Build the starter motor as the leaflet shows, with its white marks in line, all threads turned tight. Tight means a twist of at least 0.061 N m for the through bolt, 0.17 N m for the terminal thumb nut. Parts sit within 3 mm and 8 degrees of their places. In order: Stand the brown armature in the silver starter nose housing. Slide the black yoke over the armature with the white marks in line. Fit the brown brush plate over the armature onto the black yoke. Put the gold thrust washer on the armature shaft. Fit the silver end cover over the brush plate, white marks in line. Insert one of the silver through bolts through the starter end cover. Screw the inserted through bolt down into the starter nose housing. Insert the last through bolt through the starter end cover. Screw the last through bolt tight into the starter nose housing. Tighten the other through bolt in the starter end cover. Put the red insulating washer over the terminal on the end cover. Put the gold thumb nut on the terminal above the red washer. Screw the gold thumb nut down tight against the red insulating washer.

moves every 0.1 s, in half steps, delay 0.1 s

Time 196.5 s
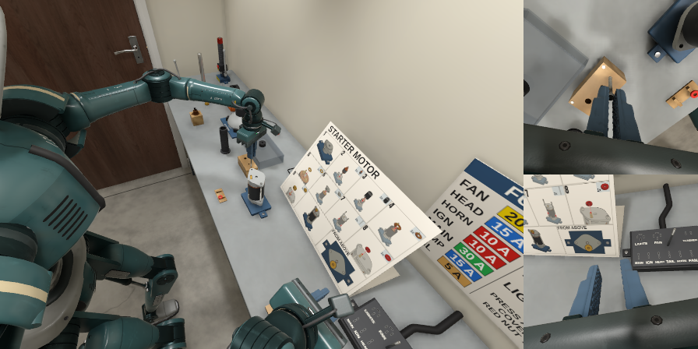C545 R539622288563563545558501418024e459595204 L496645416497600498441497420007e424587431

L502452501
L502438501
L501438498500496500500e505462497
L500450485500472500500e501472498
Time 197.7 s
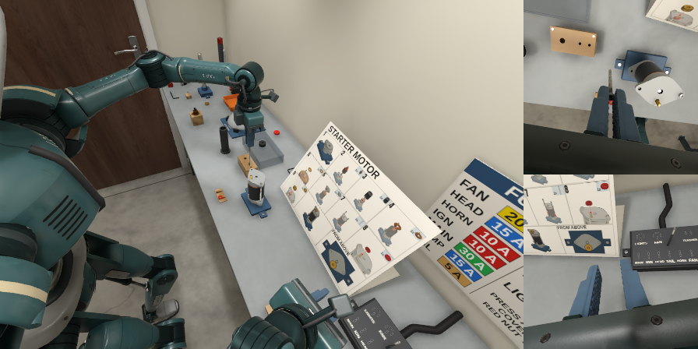C545 R539622288563563545557501418024e459595204 L495619402499600498545499411007e426573429

L496464458502408500500
L495470464500422500500
L497478472500440500500
L499488486500466500500
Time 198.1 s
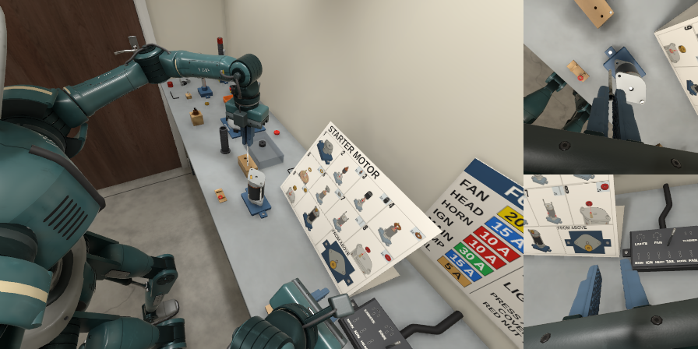C545 R539622288563563545557501418024e459595204 L493611393500600500590500457007e427569427

L499496496500488500500
hold
hold
L516506496
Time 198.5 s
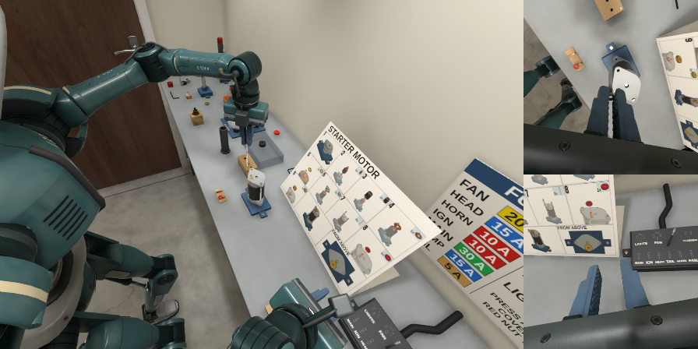C545 R539622288563563545558501418024e459595204 L493610391500600500596500472007e428568426

L527512493500500498500
L519510493
L506502499
hold
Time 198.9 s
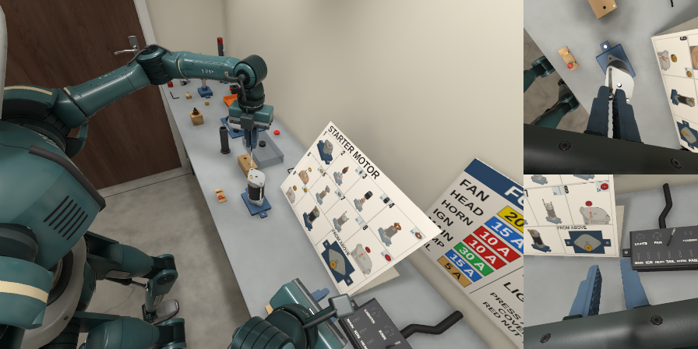C545 R539622288563563545557501418024e459595204 L497611390500600500596499472007e430568423

hold
L500502500
L500506500502500500500
L500508498
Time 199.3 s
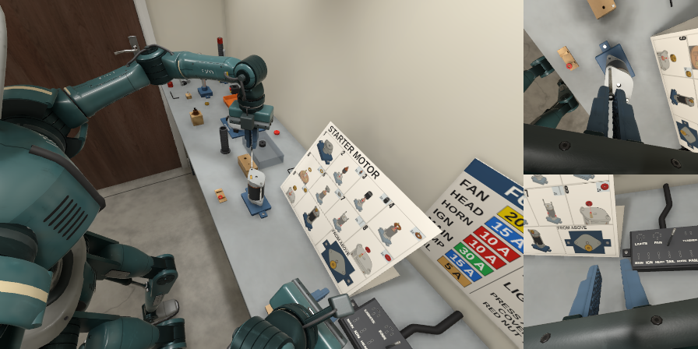C545 R539622288563563545557501418024e459595204 L497611390501600500596499472007e430568423

L500508498
L500508500
L500506500
L500506500
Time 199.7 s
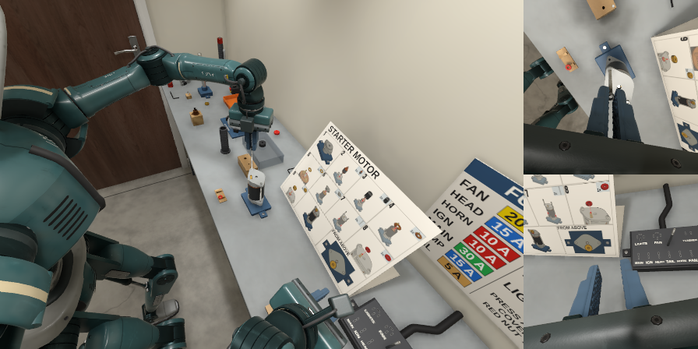C545 R539622288563563545557501418024e459595204 L497613390501600501596499472007e430569424

hold
L500502500
hold
hold
L500528500
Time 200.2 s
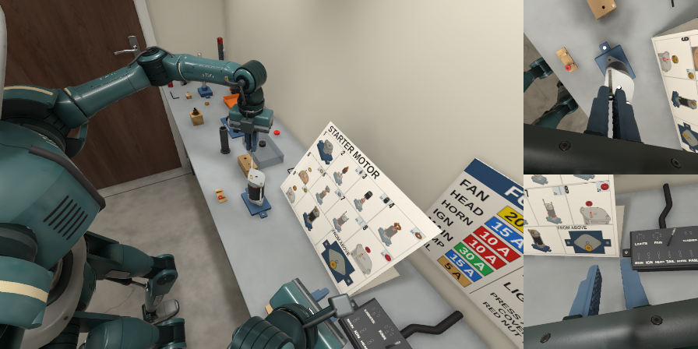C545 R539622288563563545557501418024e459595204 L497614390501600501596499472007e430570424

L498556500
L498570500
L500568500498500500500
L500556500
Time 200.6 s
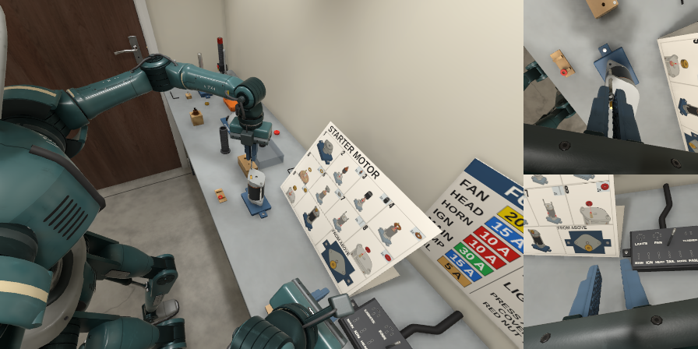C545 R539622288563563545558501418024e459595204 L497626390501600500596499472007e430574425

L500542500
L498522500
L498508500
L500500500
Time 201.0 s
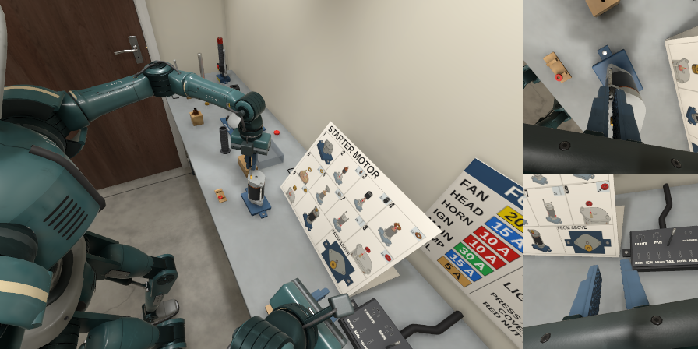C545 R539622288563563545557501418024e459595204 L497633390501600500596499472007e430579425

hold
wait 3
L502500500
L504500499502500500500
L502502500
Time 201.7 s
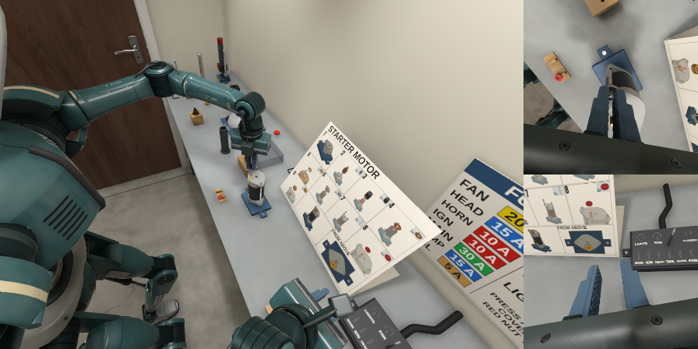C545 R539622288563563545557501418024e459595204 L497633390501600500596499472007e430579425

L500504500
hold
L500504502
L500504500
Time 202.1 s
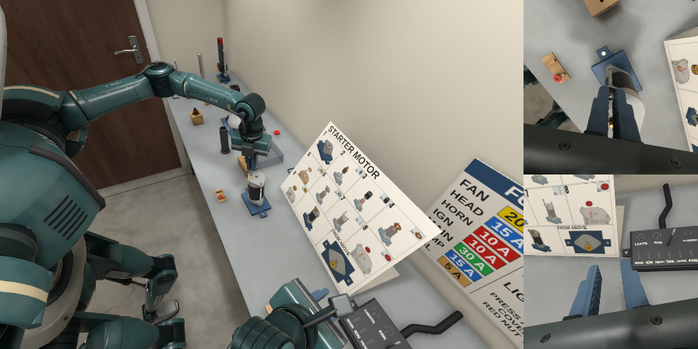C545 R539622288563563545558501418024e459595204 L497634390501600501596499472007e431579425

L500504500
L500504500
L500500500
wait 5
L500500500499544502500
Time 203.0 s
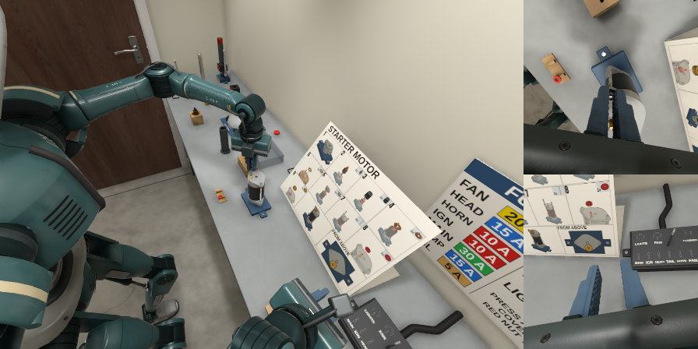C545 R539622288563563545557501418024e459595204 L497634390501600501596499472007e430579425

L500500500499588502500
L500500500499604502500
L500500500498604500500
L500500500500604500500
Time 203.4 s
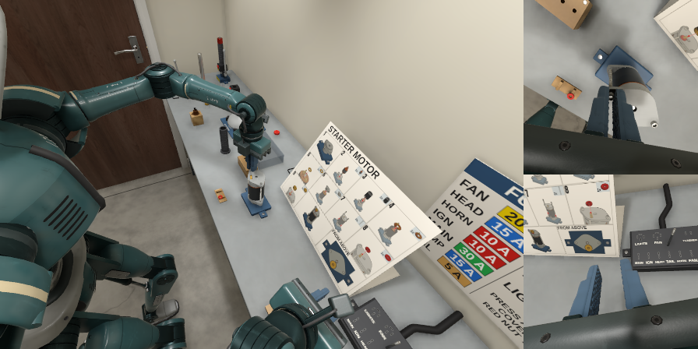C545 R539622288563563545557501418024e459595204 L497634390500600499569500428007e431580425

L500498500500604500500
L500498500500604500500
L500498500500604500500
L500498500500606500500
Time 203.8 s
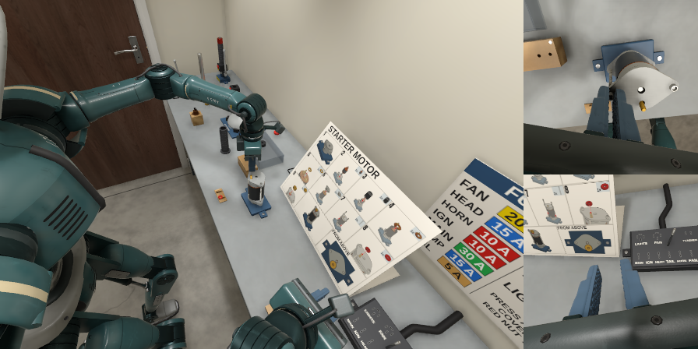C545 R539622288563563545557501418024e459595204 L497634390499600499498499400007e431581425

L500498500500606500500
L500498500500604500500
L500498500500604500500
L500498500500604498500
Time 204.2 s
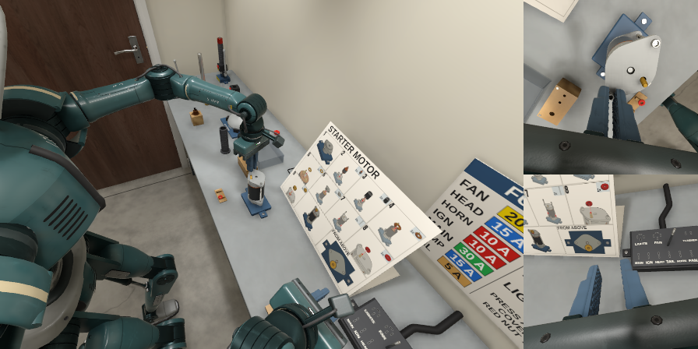C545 R539622288563563545557501418024e459595204 L497634390499600499428499431007e431581425

L500498500500606498500
L500498500500606500500
L500498500500604500500
L500496500500604500500
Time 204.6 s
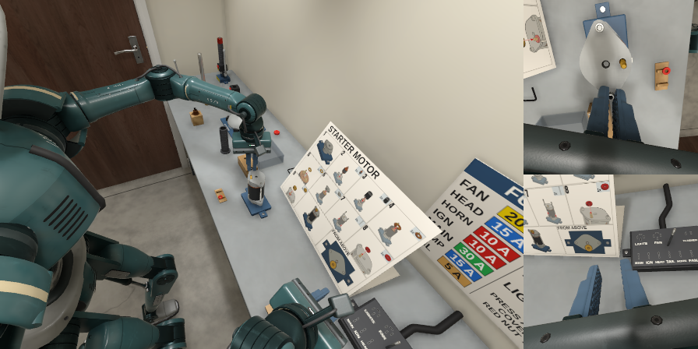C545 R539622288563563545558501418024e459595204 L497634390499600499400499503007e431582425

L500496500500604500500
L500496500500604500500
L500496500500606500500
L500496500500606500500
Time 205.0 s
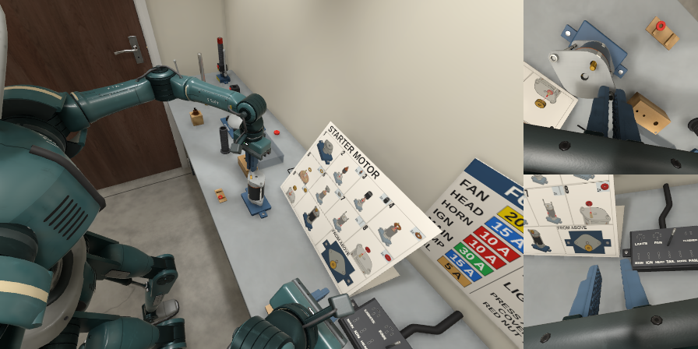C545 R539622288563563545557501418024e459595204 L497634390499600499432500573007e431582425

L500496500500604500500
L500496500500604500500
L500496500500598498500
L500496500500562498500
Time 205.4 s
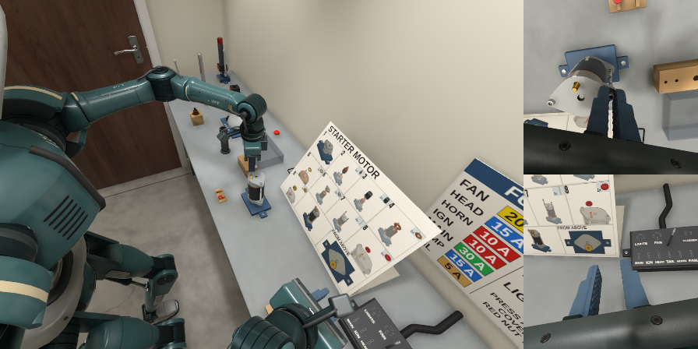C545 R539622288563563545557501418024e459595204 L497634390499600499504501600007e431583425

L500496500500522500500
hold
hold
L500500500
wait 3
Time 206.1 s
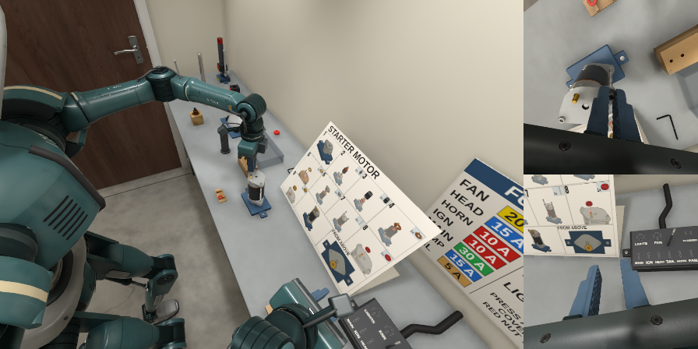C545 R539622288563563545557501418024e459595204 L497634390499600499531501595007e431583425

L500500500500500500510
L500500500500500500507
hold
hold
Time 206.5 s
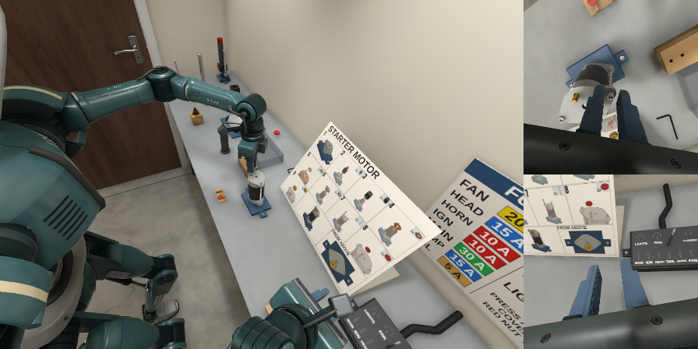C545 R539622288563563545557501418024e459595204 L497634390499600499531501595014e431583425

L500500500500498500500
L500500500500464500500
L500500500500422500500
L500502498500398500500
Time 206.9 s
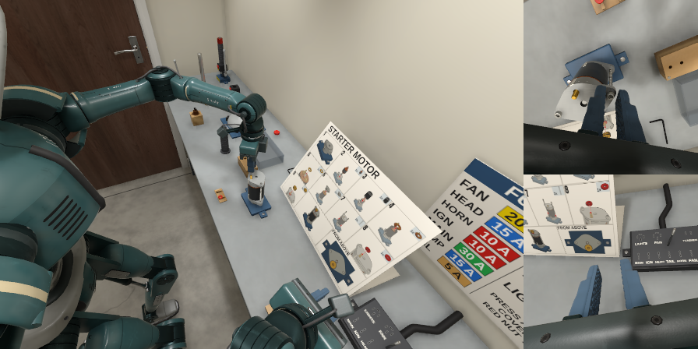C545 R539622288563563545557501418024e459595204 L497634390500600499512501599014e431583425

L500502498500394500500
L500500500500394500500
L500500500500392500500
L500500500500392500500
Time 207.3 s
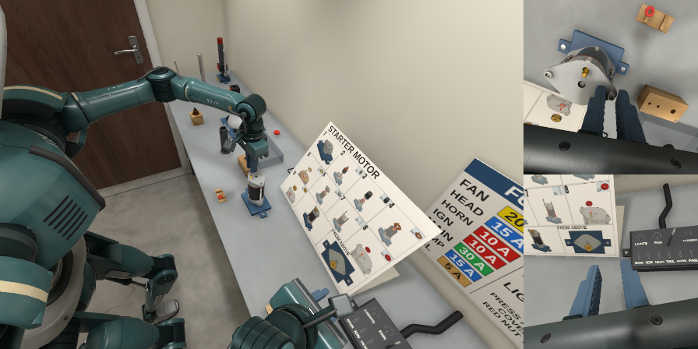C545 R539622288563563545557501418024e459595204 L497634390500600499437500578014e431583425

L500500500500394500500
L500500500500394500500
L500500500500394500500
L500500502500394500500e500496502
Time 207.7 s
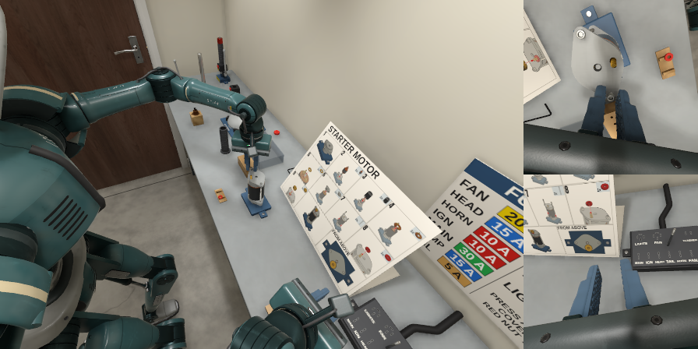C545 R539622288563563545558501418024e459595204 L497635390500600499400500509014e431583425

L500500500500394500500
L500498500500392500500
L500500500500392500500
L500500500500394500500
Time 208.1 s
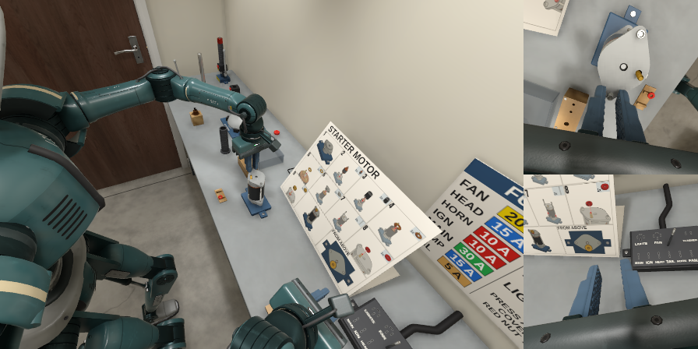C545 R539622288563563545557501418024e459595204 L497634390499600499425499434014e431583425

L500500500500394500500
Re500500498 L500500500500392500500e500494500
L500500500500394500500
L500500500500394500500
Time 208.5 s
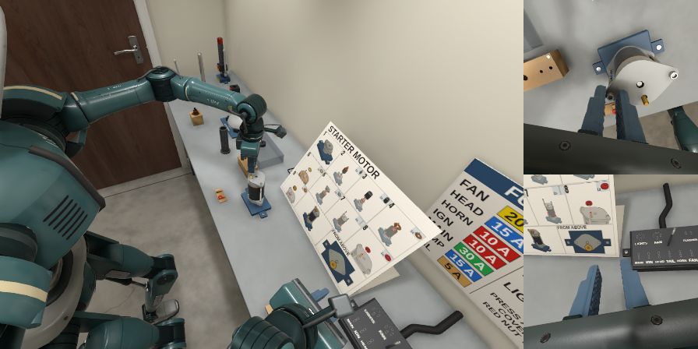C545 R539622288563563545558501418024e459595204 L497635390499600499495499400014e431583425

L500500500500394500500
L500500500500394500500
L500500500500392500500
L500500500500392500500
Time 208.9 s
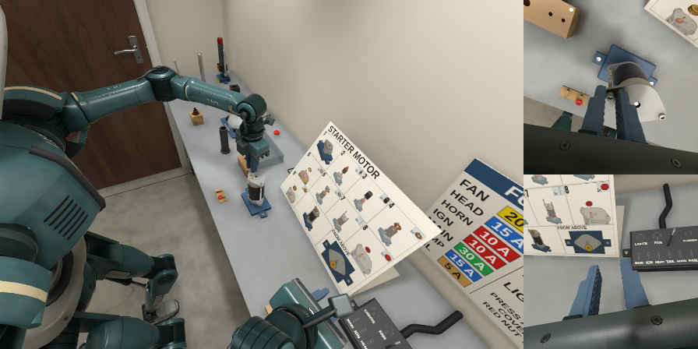C545 R539622288563563545557501418024e459595204 L497635390499600499568500427014e431582425

L500500500500394500500
L500500500500394500500
L500500500500396500500
L500500500500428500500
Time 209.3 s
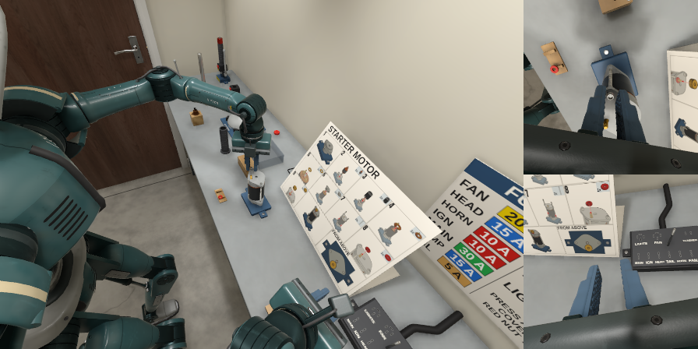C545 R539622288563563545557501418024e459595204 L497635390500600499600500499014e431583425

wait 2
L500500500500500500500
hold
L500500500500500500486
hold
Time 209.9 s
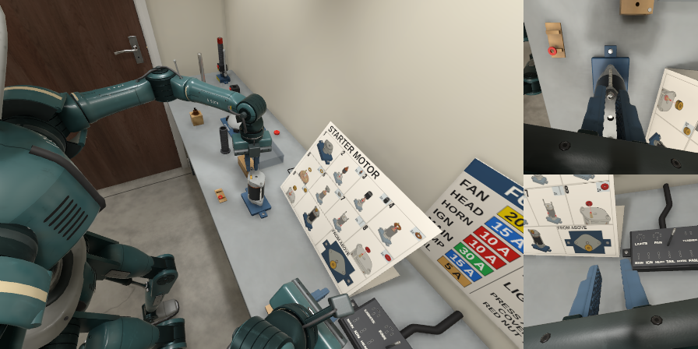C545 R539622288563563545558501418024e459595204 L497635390500600499598500521014e431583425

hold
hold
L500500500500502500500
L500500500500536500500
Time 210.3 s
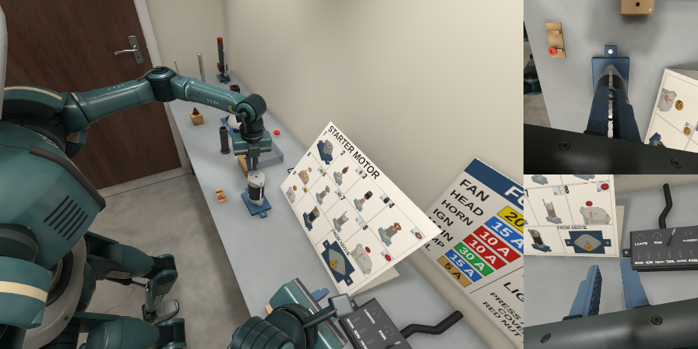C545 R539622288563563545558501418024e459595204 L497635390500600499598501521007e431583425

L500500500500580500500
L500500500500602500500
L500500500500606500500e500496500
L500500500500606500500
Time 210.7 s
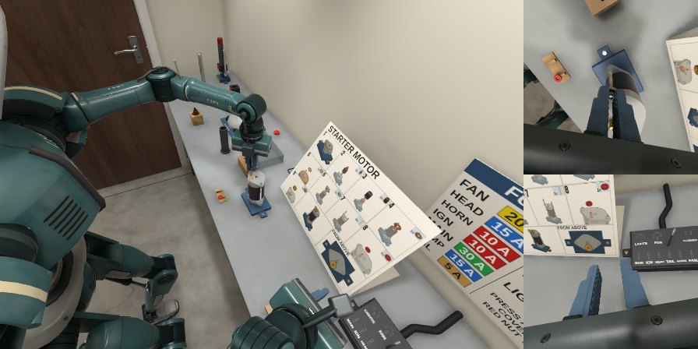C545 R539622288563563545558501418024e459595204 L497635390499600499593500463007e431583425

L500500500500606500500
L500500500500606500500
L500500500500606500500
L500500500500606500500
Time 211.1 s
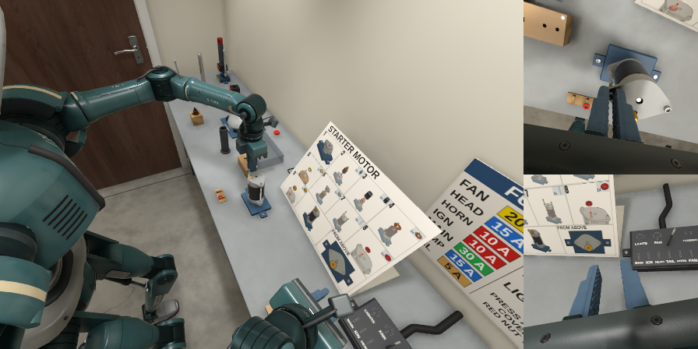C545 R539622288563563545557501418024e459595204 L497635390499600499538499407007e431582425

L500500500500608500500
L500500500500608500500
L500500500500606500500
L500500500500606500500
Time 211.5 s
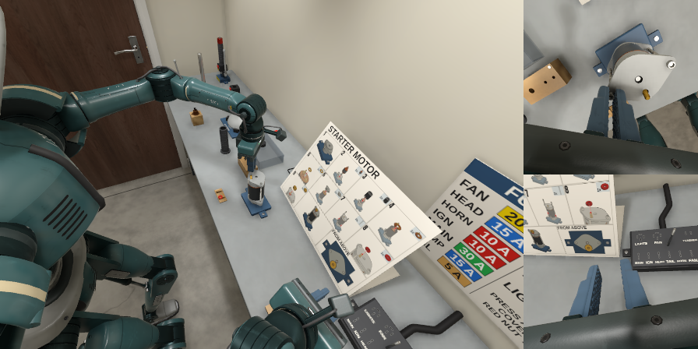C545 R539622288563563545557501418024e459595204 L497635390499600499459499409007e431583425

L500500500500608500500
L500500500500608500500
L500500500500606500500
L500500500500606500500
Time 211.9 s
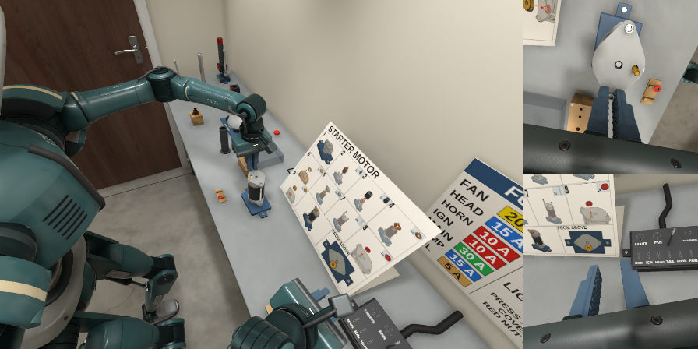C545 R539622288563563545557501418024e459595204 L497635390499600499406499466007e431583425

L500500500500606500500
L500500500500606500500
L500500498500608500500
L500500498500608500500
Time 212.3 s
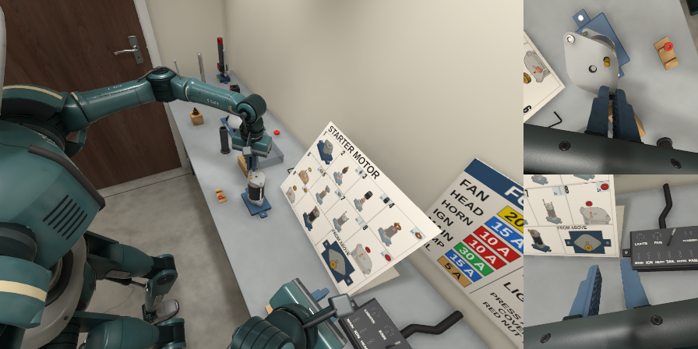C545 R539622288563563545557501418024e459595204 L497635390500600499410500544007e431583425

L500500500500606500500
L500500500500606500500
L500500500500606500500
L500500500500608500500
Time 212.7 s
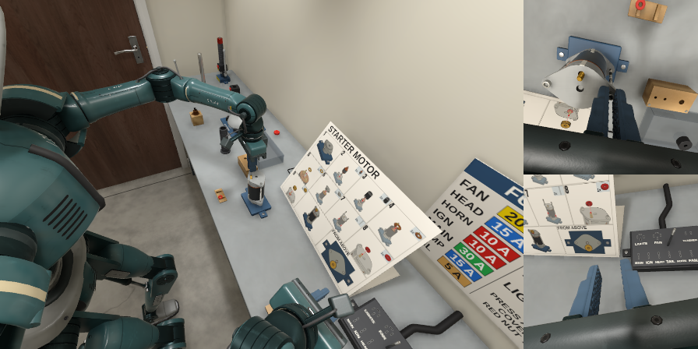C545 R539622288563563545557501418024e459595204 L497635390500600499470500595007e431583425

L500500500500604500500
L500500500500570500500
L500500500500528500500
hold
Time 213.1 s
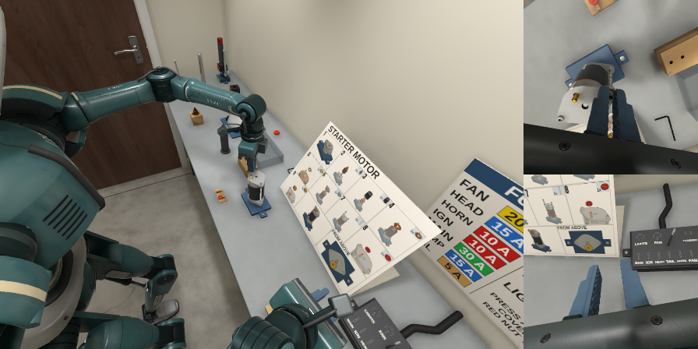C545 R539622288563563545557501418024e459595204 L497635390500600499530501595007e431583425

hold
L500500500500500500510
L500500500500500500507
hold
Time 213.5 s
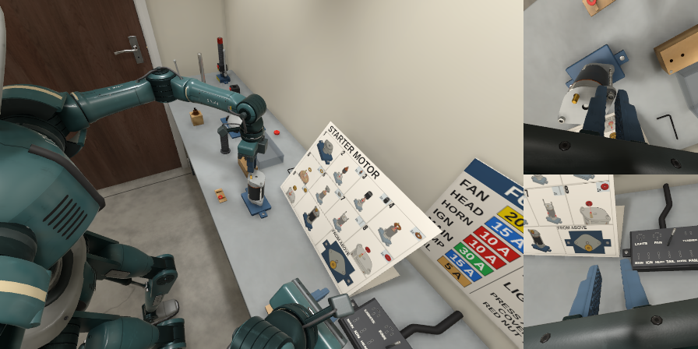C545 R539622288563563545557501418024e459595204 L497635390500600499531501595016e431583425

hold
L500500500500484500500
L500500500500442500500
L500500500500408500500
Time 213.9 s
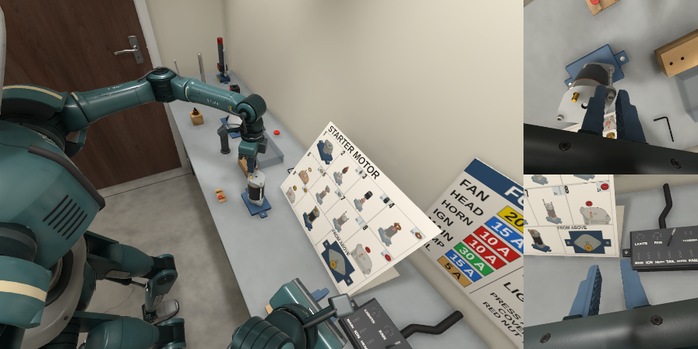C545 R539622288563563545557501418024e459595204 L497635390500600499521501598014e431583425

L500500500500396500500
L500500500500394500500
L500500500500392500500e502494500
Re500504500 L500500500498392500500
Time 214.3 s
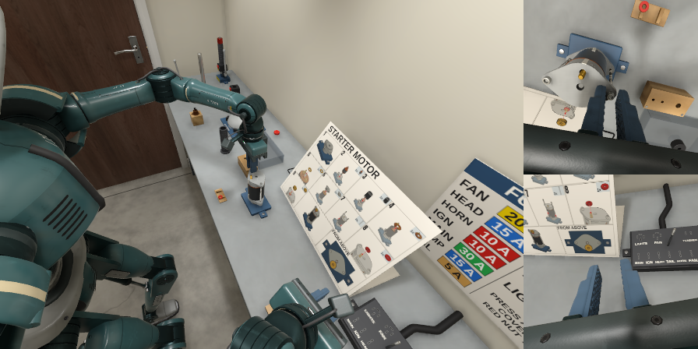C545 R539622288563563545557501418024e459595204 L497635390500600500446500584014e431584425

L500500500500392500500
L500500500500394500500
L500498500500394500500
L500500500500394500500
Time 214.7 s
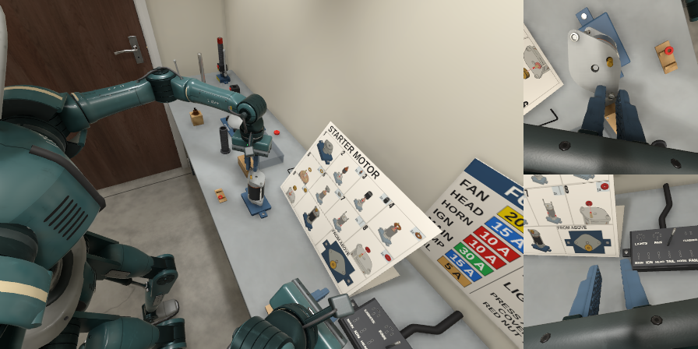C545 R539622288563563545558501418024e459595204 L497635390499600499402500519014e431583425

L500500500500394500500e500496502
L500500500500394500500
L500500500500392500500
L500502500500392500500
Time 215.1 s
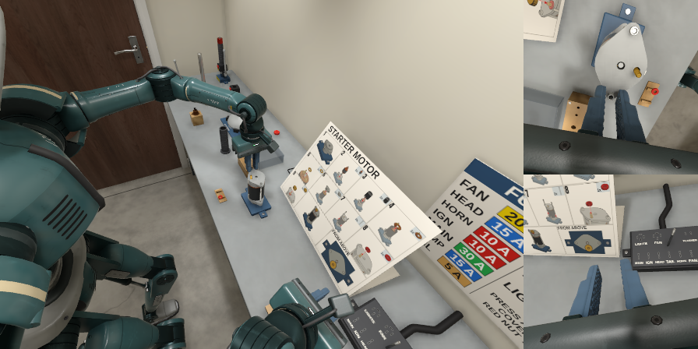C545 R539622288563563545558501418024e459595204 L497635390499600499418499442014e431583425

L500500500500394500500
L500500500500394500500
Re500502500 L500500500500394500500e500494500
L500500500500394500500
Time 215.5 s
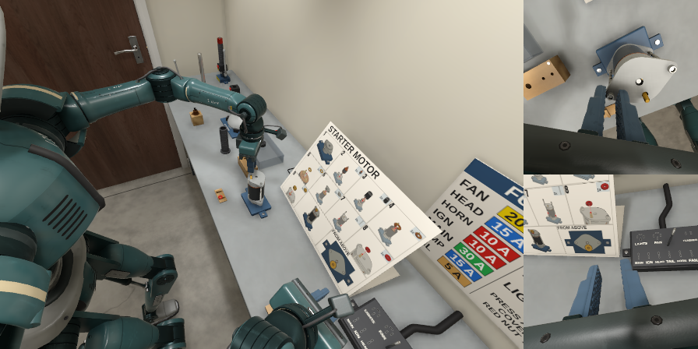C545 R539622288563563545557501418024e459595204 L497635390499600499485499401014e431583425

L500500500500394500500
L500500500500392500500
L500500500500392500500
L500500500500394500500
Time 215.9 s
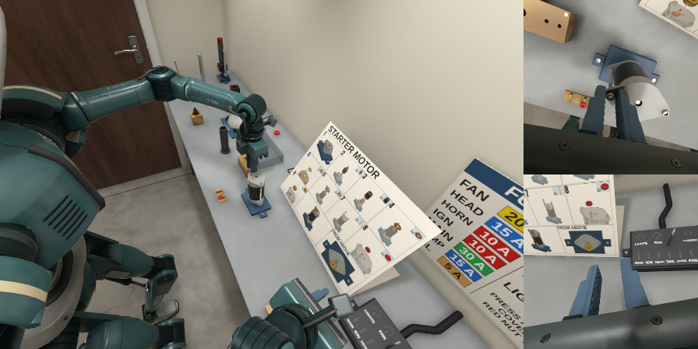C545 R539622288563563545558501418024e459595204 L497635390500600499561500421014e431582425

L500500500500394500500
L500500500500392500500
L500500500500392500500
L500500500500410500500
